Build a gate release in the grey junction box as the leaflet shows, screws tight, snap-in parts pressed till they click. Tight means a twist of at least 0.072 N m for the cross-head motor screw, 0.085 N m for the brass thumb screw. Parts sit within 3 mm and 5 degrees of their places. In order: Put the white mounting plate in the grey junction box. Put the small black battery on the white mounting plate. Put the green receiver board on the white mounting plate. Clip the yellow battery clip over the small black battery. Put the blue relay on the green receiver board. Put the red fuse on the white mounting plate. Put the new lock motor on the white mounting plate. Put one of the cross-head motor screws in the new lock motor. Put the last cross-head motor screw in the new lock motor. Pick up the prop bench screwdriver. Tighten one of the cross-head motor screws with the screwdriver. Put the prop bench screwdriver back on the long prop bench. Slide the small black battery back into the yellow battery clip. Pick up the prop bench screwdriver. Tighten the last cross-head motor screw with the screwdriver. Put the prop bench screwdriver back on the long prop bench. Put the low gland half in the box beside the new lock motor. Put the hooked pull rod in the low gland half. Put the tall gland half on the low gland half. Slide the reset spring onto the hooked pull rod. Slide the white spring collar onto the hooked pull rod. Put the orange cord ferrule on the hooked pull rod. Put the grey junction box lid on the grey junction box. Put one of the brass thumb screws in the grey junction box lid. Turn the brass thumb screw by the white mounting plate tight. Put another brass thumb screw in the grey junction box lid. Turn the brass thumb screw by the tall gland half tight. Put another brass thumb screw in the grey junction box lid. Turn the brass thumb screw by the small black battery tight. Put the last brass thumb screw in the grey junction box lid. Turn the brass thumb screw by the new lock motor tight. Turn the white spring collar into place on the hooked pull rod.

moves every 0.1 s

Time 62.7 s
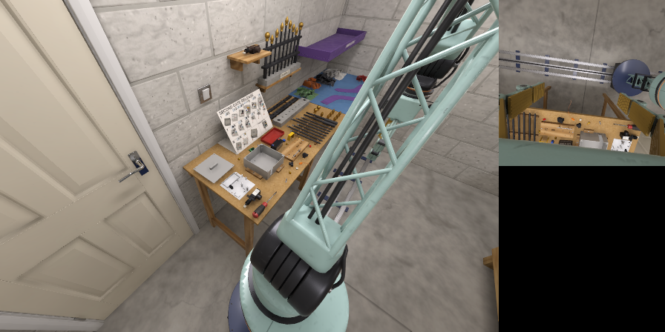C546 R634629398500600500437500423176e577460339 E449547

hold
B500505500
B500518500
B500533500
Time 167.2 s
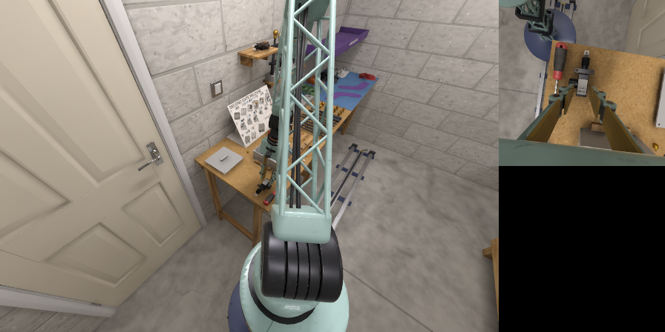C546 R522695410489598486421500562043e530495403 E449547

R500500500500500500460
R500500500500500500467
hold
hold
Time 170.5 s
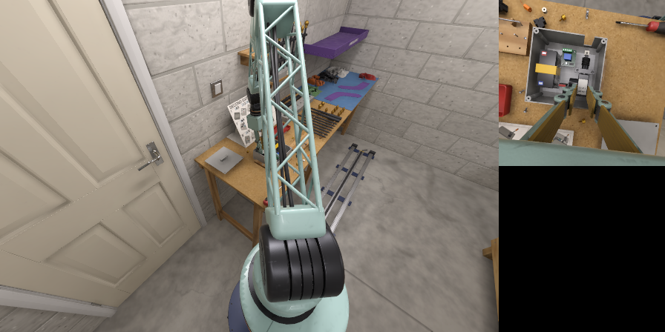C546 R517690465513598489437500423027e511506412 E449547

R500503500
R500499499
hold
hold
hold
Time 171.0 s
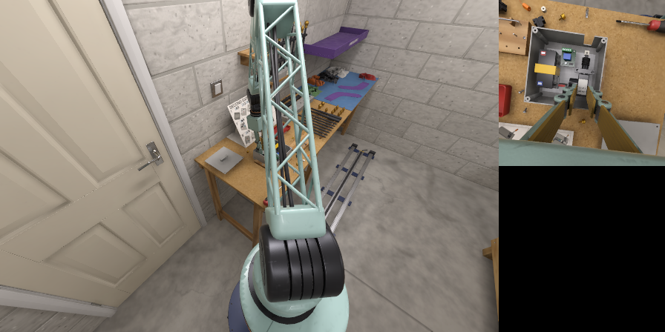C546 R517690465513599489437500423027e511507412 E449547

R501502500502500498500
R500505499504500498500
R499507499
R500506499
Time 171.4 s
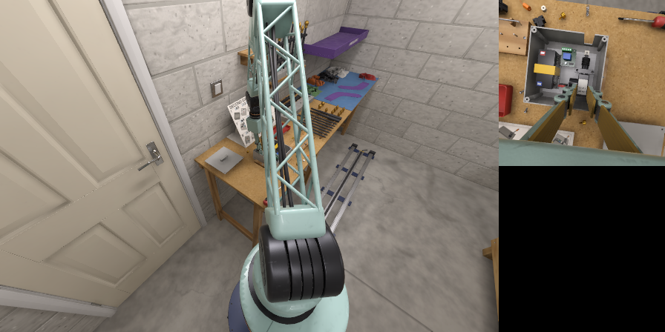C546 R517692465515599493437504423027e510507412 E449547

R500504500
R500501500
hold
hold
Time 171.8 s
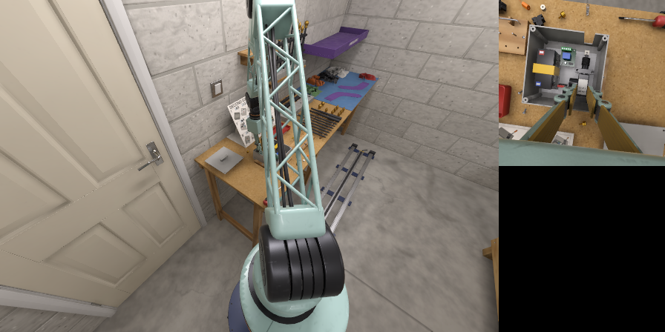C546 R517693465515599492437504423027e510507413 E449547

R500501500
R500502500
hold
R500502500501500500500
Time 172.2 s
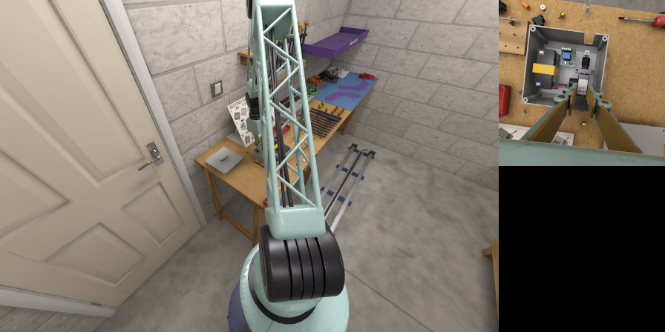C546 R517693465515598492437503423027e510508413 E449547

hold
hold
R500501500
R500501500501500500510
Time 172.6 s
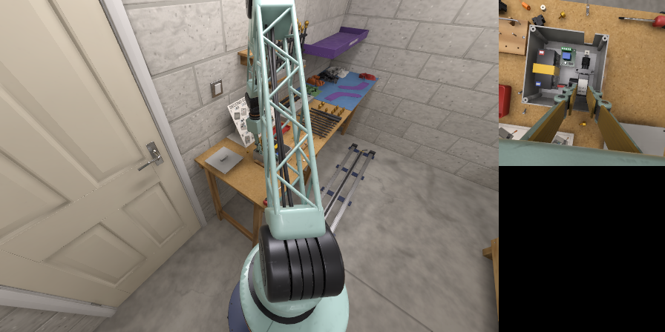C546 R517693465515598492437504423027e509508413 E449547

R500500500501500500507
hold
hold
R500499499
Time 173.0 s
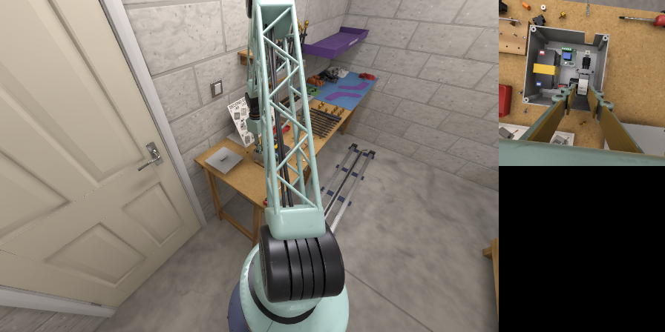C546 R517693465515599493437504423034e509507413 E449547

R500492499
R499483500
R499472500
R500466500500502500500
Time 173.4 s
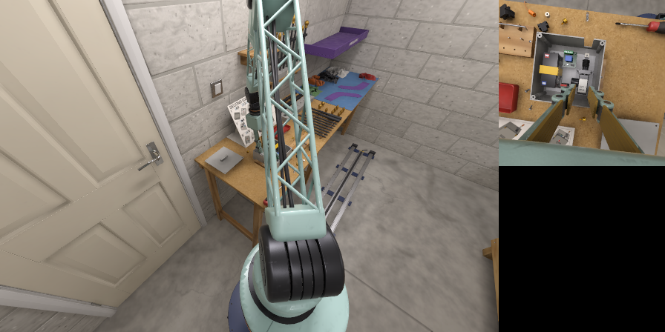C546 R517684464515599493437505423034e510502409 E449547

R501464500502512500500
R501466499503523500500
R501469498503528500500
R502472497503530500500
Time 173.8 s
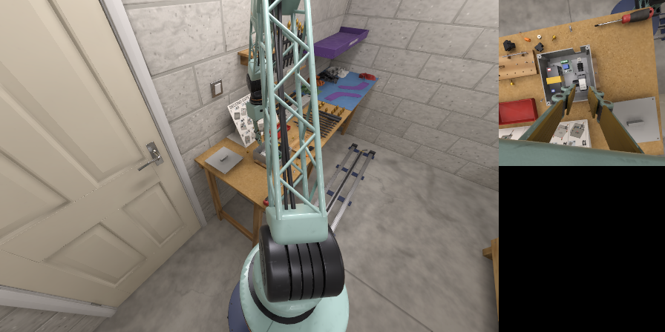C546 R518670464513599494414508449034e511492400 E449547

R502474497503530499500
R502476496503530499500
R502479496503529500500
R503480495503529500500
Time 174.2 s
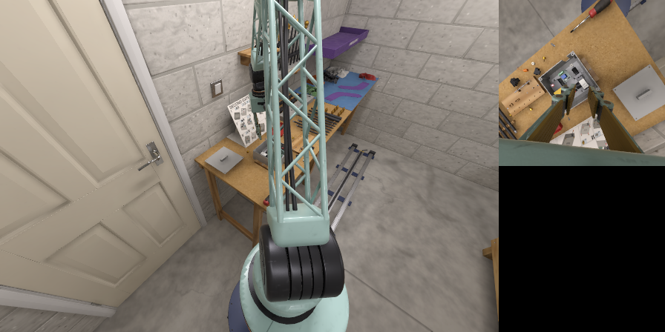C546 R518660462512599495401511488034e514484393 E449547

R503482494503529500500
R502483495503530500500
R503486495503530500500
R503488495503529500500
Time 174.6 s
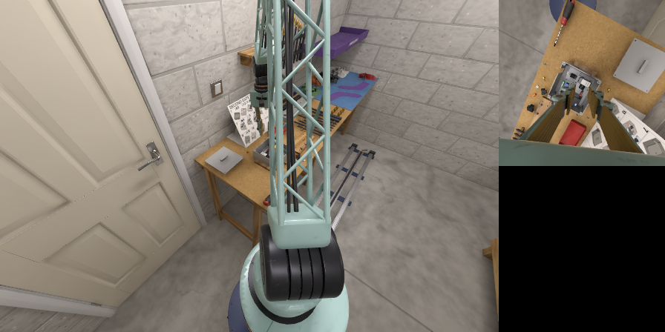C546 R520652460509600496408510539034e516479387 E449547

R504489494502529500500
R504490493502530500500
R503492494502530500500
R503493494502529500500
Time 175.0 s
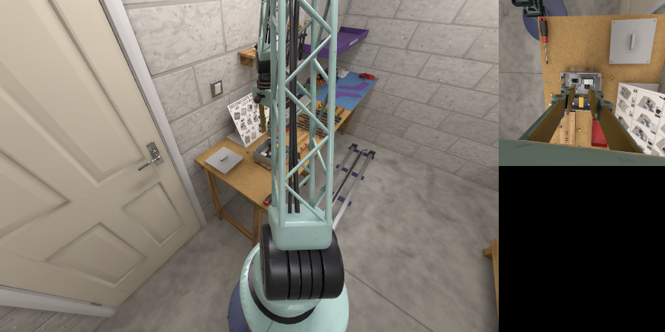C546 R521649457507600496431508572034e518475383 E449547

R503495495502529500500
R503497494502530500500
R503498494502530501500
R503499494502529501500
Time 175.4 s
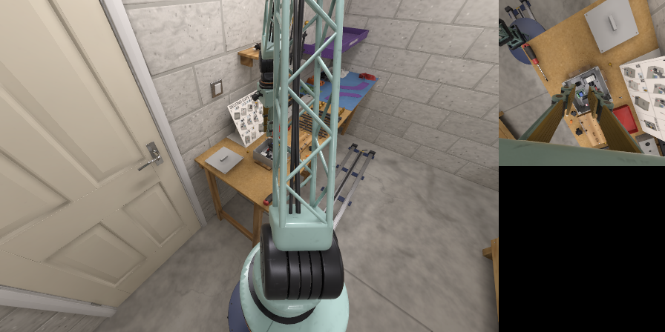C546 R522647455505600497470504595034e519473380 E449547

R504499495502529500500
R503500495502530500500
R502502495501530501500
R502504495501530501500
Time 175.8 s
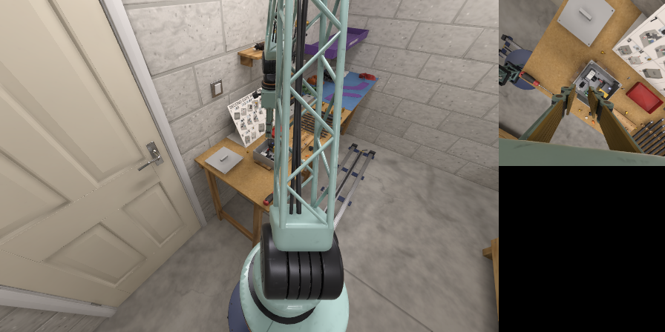C546 R524647452503600498522501598034e521472379 E449547

R502504496502529501500
R502504497502527501500
R501502498501517501500
hold
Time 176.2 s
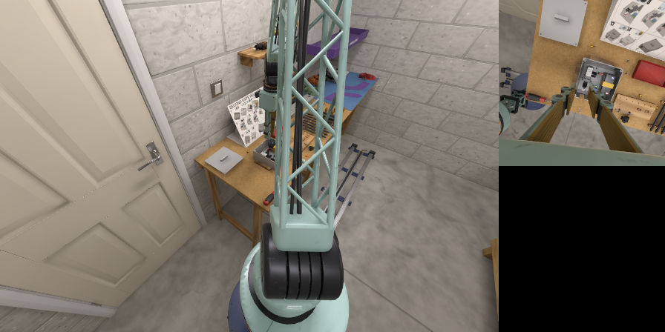C546 R524649451501600499552500586034e522472378 E449547

hold
hold
R501503499500512500500
R501505498500524501500
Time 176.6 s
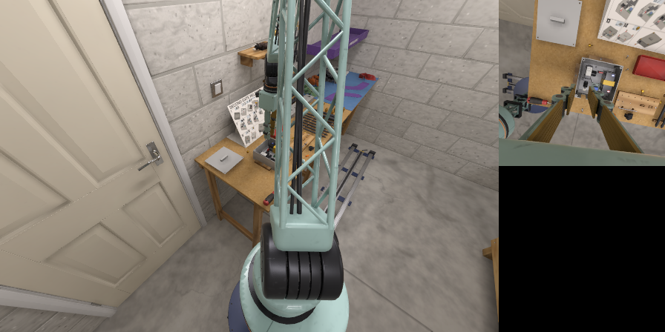C546 R525649451501600499562500579034e522472379 E449547

R501505499501522501500
R501503499501515500500
R500502499500507500500
R500501500500502500500
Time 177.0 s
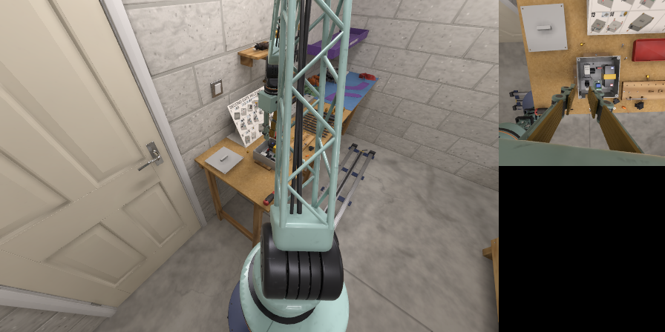C546 R525651450500600500576500565034e523472379 E449547

hold
hold
B500499500
B500491500
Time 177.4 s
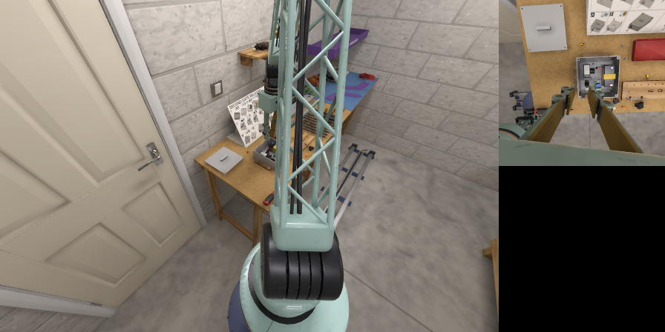C546 R525651450500600500576500565034e523472379 E449547

B500478500
B500463500
B500453500
B500449500
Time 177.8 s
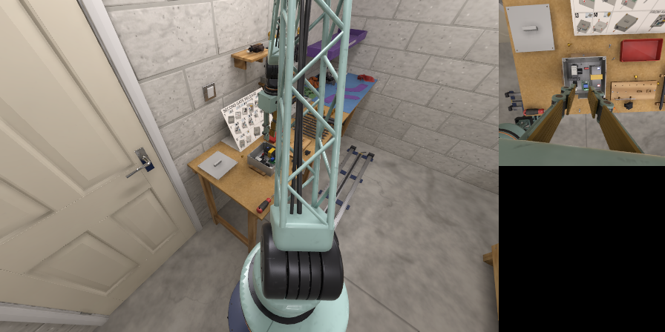C546 R525651450501600500576499565034e523472379 E449547

B500452500
B500460500
B500473500
B500489500
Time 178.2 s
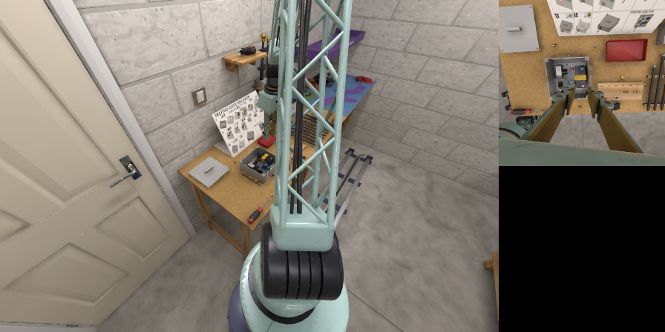C546 R525651450500600499576500565034e522472378 E449547

hold
hold
hold
hold
hold
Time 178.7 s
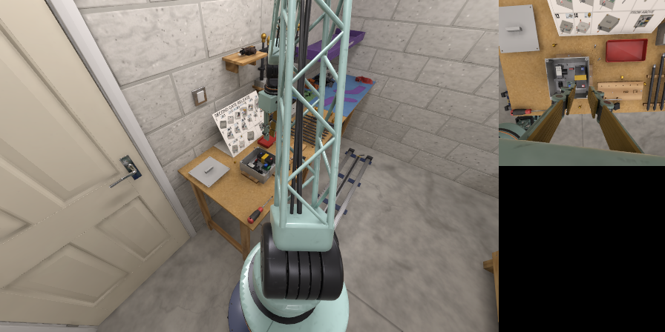C546 R525651450500600500576500565034e523472379 E449547

R498494506
R496490514
R492495527
R489506538
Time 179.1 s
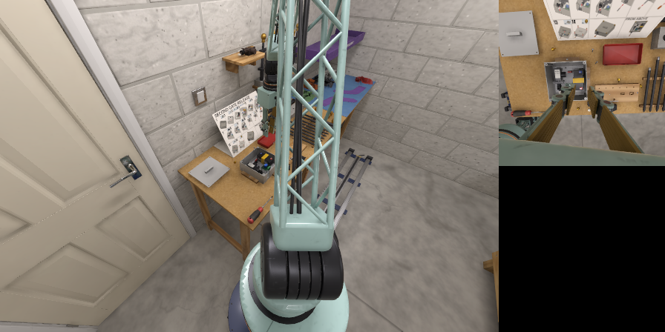C546 R524648455500600500576500565034e522473381 E449547

R486520542
R485530538
R484537534
R484541530
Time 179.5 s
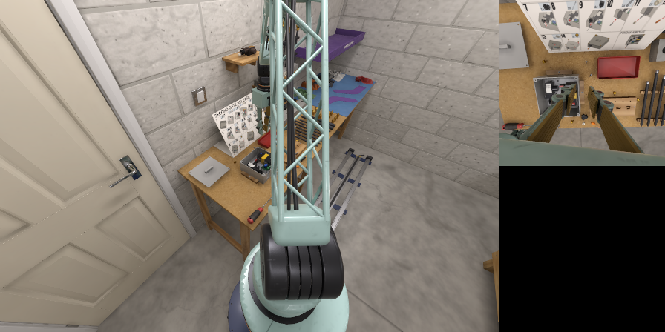C546 R517660473501600498576501565034e518487396 E449547

R485543526
R485545523
R485547521
R485547519
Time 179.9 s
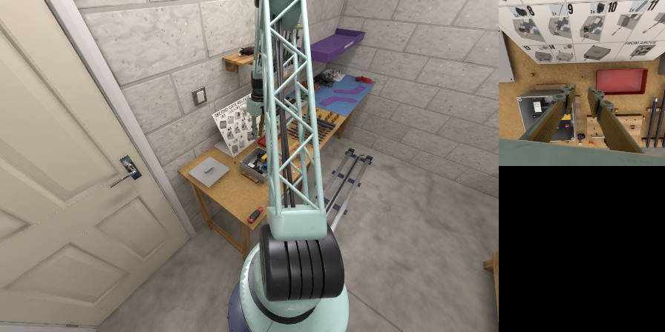C546 R510679484501600498576501565034e514504410 E449547

R485545516
R486541514
R490531511
R494521506
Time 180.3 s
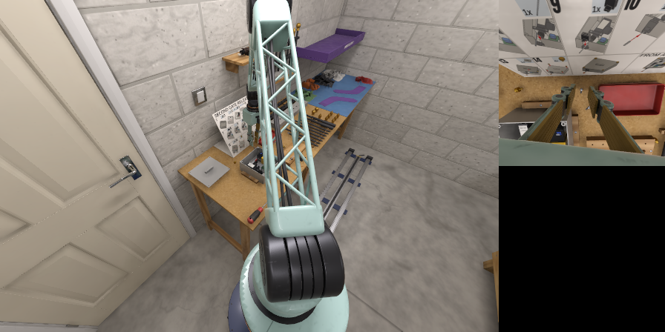C546 R505696490501600498576501565034e510518419 E449547

R497509502
R499503501
hold
hold
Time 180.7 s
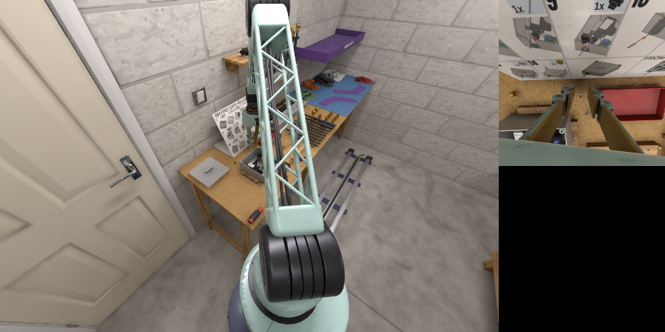C546 R504699491501600500576500565034e509520420 E449547

hold
hold
R500500500
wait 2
R500504500500500500490
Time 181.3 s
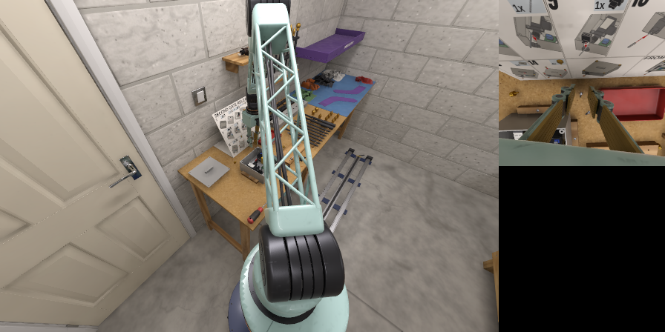C546 R504699491500600500576500565034e509519420 E449547

R500509500
R499512500500501500500
R499511500
R500507500
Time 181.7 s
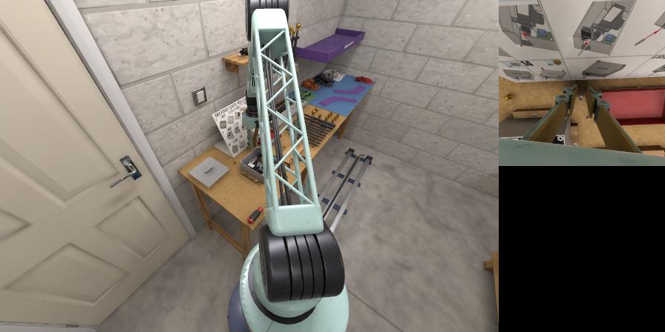C546 R503703491500600500576500565024e509522422 E449547

hold
hold
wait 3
R500500500500500500476
hold
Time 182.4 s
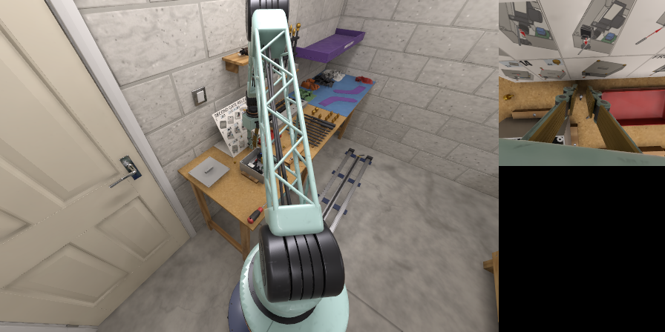C546 R504703491500600500576500565024e509523422 E449547

hold
hold
hold
hold
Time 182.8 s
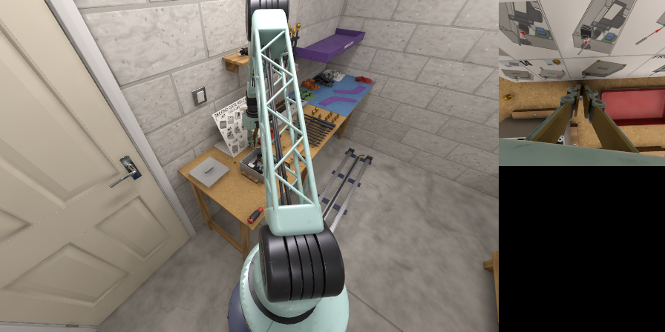C546 R504703491500600500576500565007e509523422 E449547

hold
hold
R500491499500499501500
R500481498500498503500
R500473495499494507500
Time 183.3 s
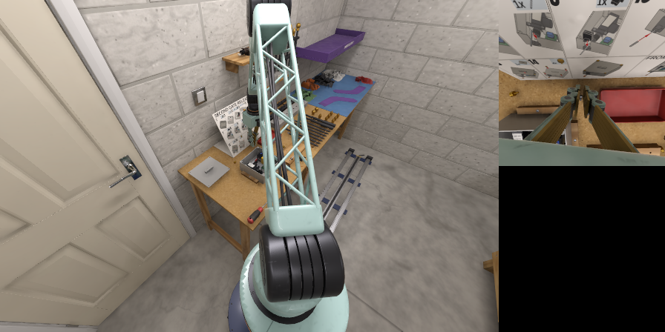C546 R503698490498600501575501567007e510520421 E449547

R500471493499489512500
R501471489499487515500
R501470487499486517500
R501472483498485518500
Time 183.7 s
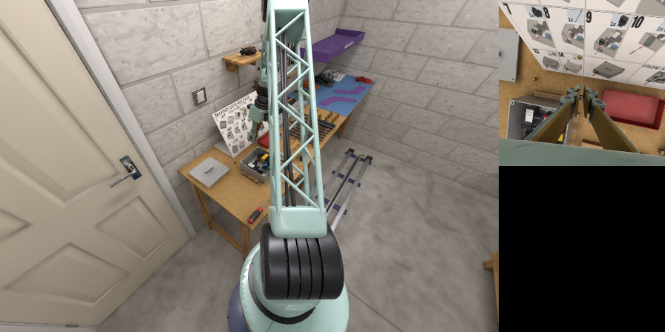C546 R504687486481598499561512578007e520510415 E449547

R501473479498484519500
R501476475498483520500
R502479473498482521500
R502482470497482521500
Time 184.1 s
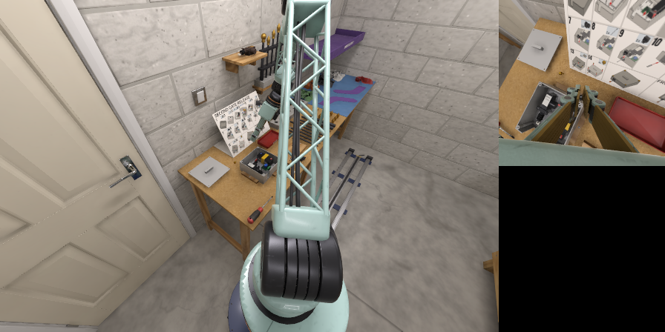C546 R504675474456589490531526592007e533506411 E449547

R502485469497483521500
R502489468498483520500
R502493467498482520500
R502496466497482520500
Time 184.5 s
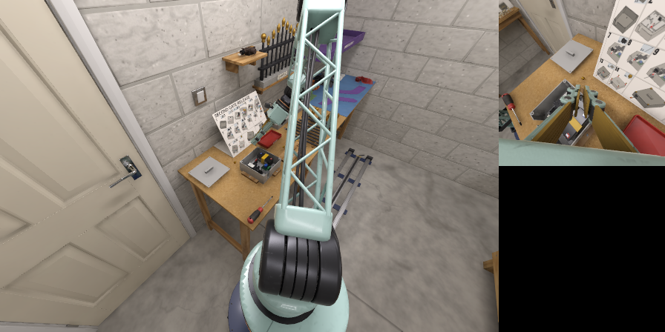C546 R505671462440576477503530595007e544510413 E449547

R502500466497482520500
R502503466498482520500
R502507468498482520500
R503509469497482520500
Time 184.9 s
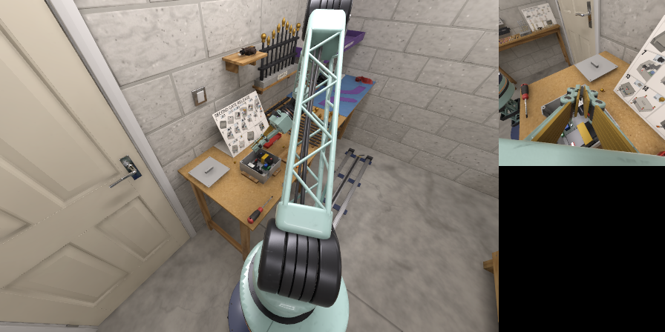C546 R506672446429556457466526590007e552523419 E449547

R502513471497482519500
R501516474498482519500
R501519476498482519500
R502522479498482519500
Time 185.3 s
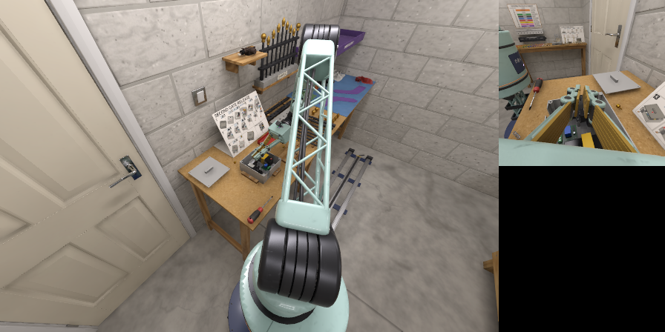C546 R507678435430535438438514577007e554543429 E449547

R501525483499482519500
R500526487499484516500
R500524492499489510500
R500520496499494505500
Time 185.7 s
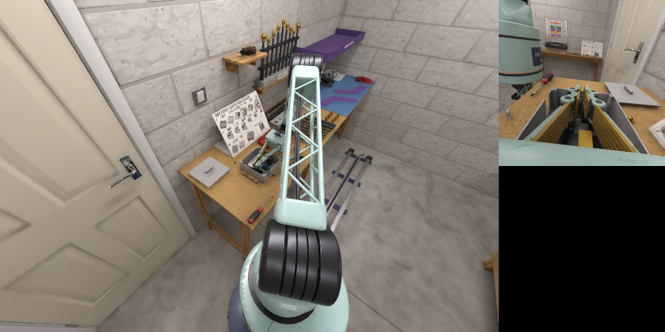C546 R508687430438522425423502564007e550566436 E449547

R500511498500498502500
hold
hold
hold
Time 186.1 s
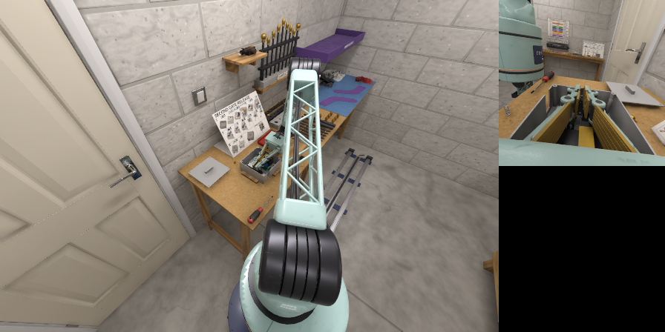C546 R508690430438521424422500563007e549570437 E449547

R499502500
R499504500
R500505500
R500504500
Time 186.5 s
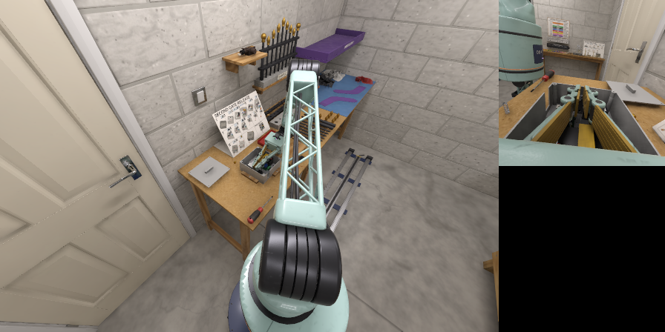C546 R507692430439521424422500563007e549571438 E449547

R500502500501501500500
hold
hold
hold
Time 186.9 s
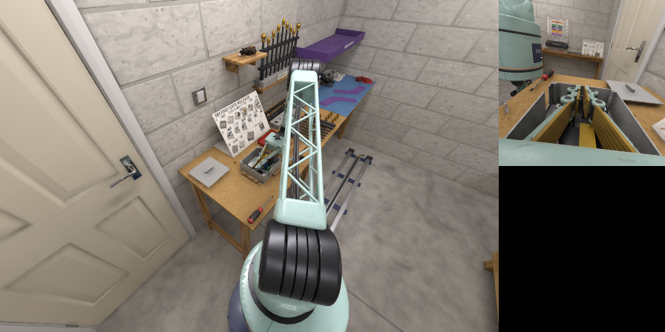C546 R507692430438521425423500563007e550571437 E449547

R500502500
R500504500
hold
hold
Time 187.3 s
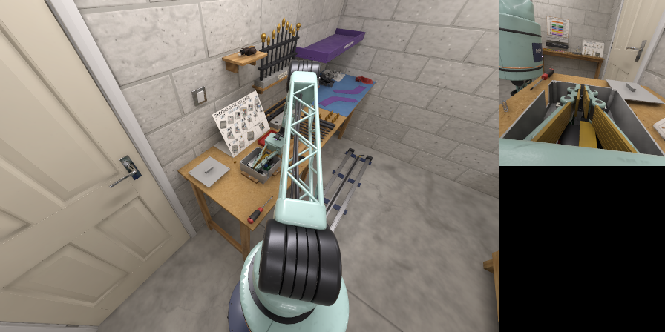C546 R507693430438521424423500563007e550572438 E449547

hold
hold
R500500500500500500510
R500500500500500500507
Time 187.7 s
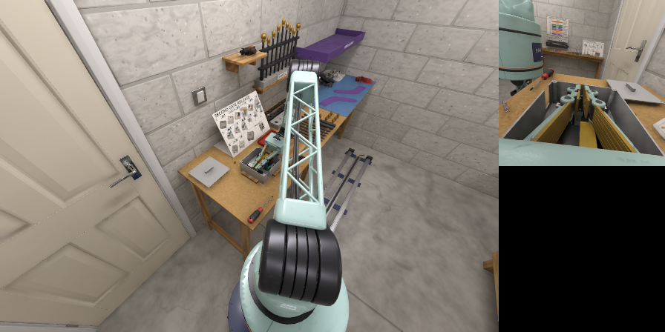C546 R507693430438521424423500563011e550572438 E449547

hold
hold
R500499500
R500491500
R500482500501499499500
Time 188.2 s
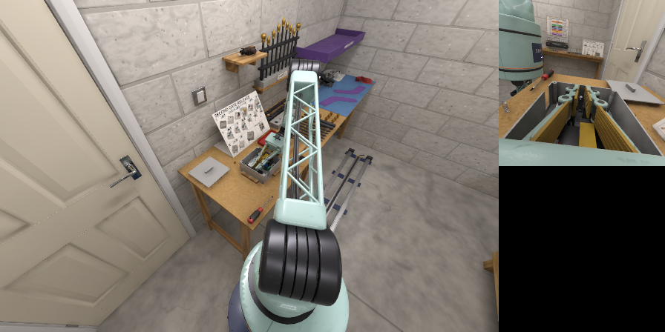C546 R507692430438521424423500563015e550570437 E449547

R502473505507496497500
R503468511514493495500
R505467519520490493500
R507469527524488492500
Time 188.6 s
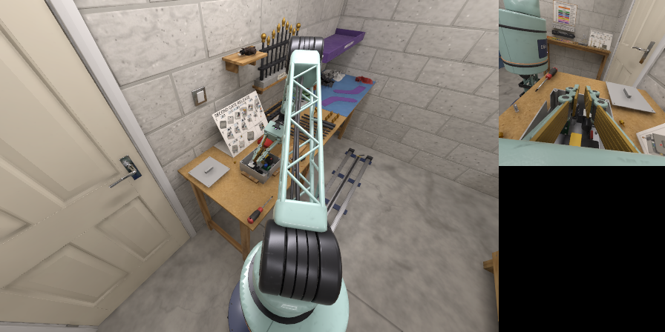C546 R509679435446539425418494556015e544548432 E449547

R509474536526487491500
R511481542527487490500
R512491546528487490500
R512499549528487490500
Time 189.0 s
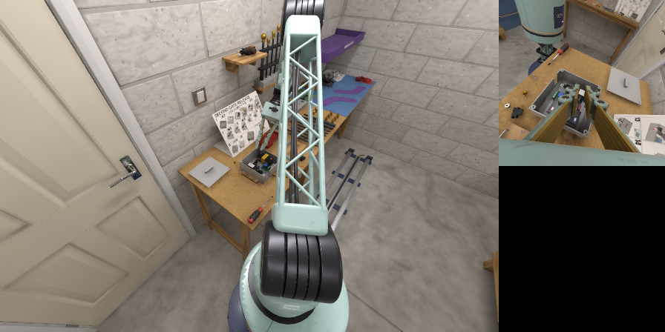C546 R513671452466571439408486536015e535524423 E449547

R513508549529487489500
R512517548529487489500
R511525543529487489500
R509532537529488490500
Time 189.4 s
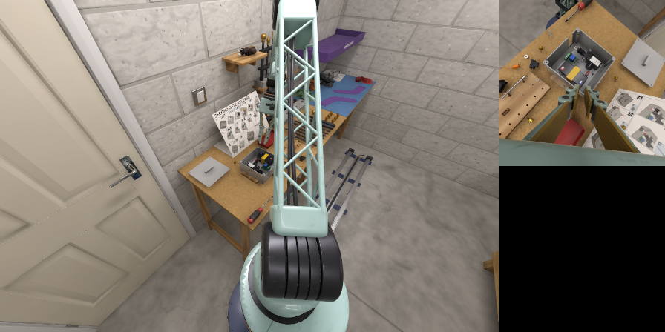C546 R518676470483591463402488516015e527514418 E449547

R507535529527489490500
R505539520524491491500
R502538513519493493500
R501529505512496496500
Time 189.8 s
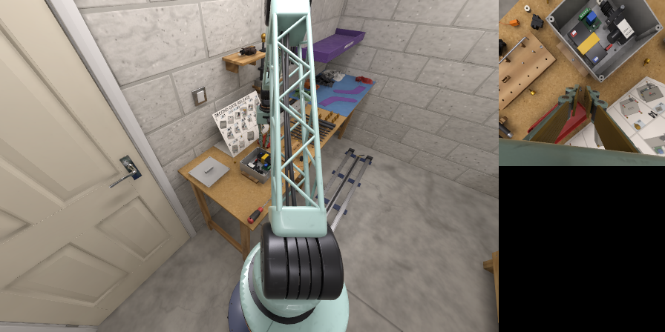C546 R521692481498600493400497498015e522513417 E449547

R500518501
R500509500
hold
hold
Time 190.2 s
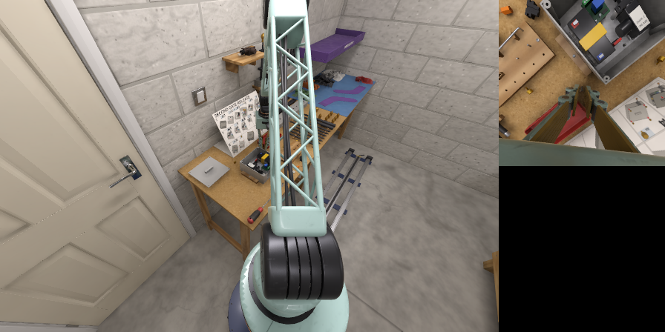C546 R521698482500600500400500496015e521514418 E449547

hold
hold
R500506499500500500503
R499511499
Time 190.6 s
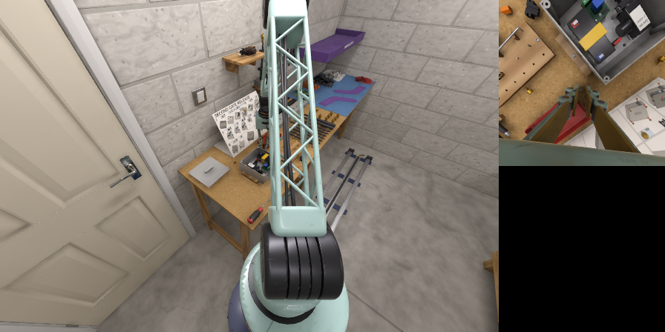C546 R521698482500600500400500496015e521515418 E449547

R499513500500501500500
R500510500
R500507500
hold
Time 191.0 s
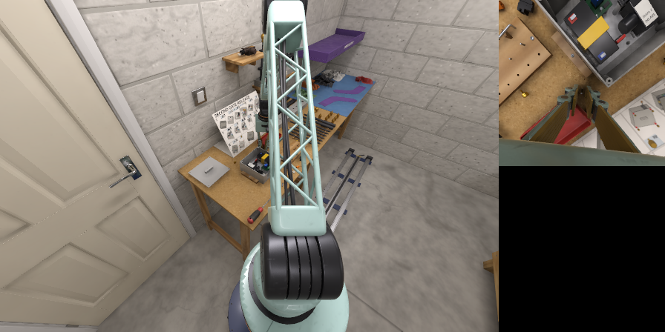C546 R521704481500600500400500496018e521518420 E449547

hold
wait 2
R500500500500500500491
R500500500500500500491
R500501500500500500482
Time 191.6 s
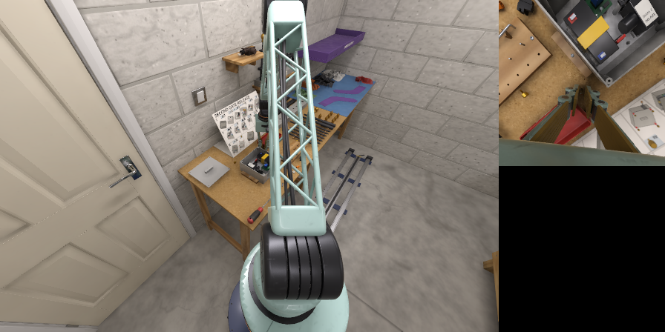C546 R521704481500600500400500496010e521518420 E449547

hold
hold
R500500500
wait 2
R500491500
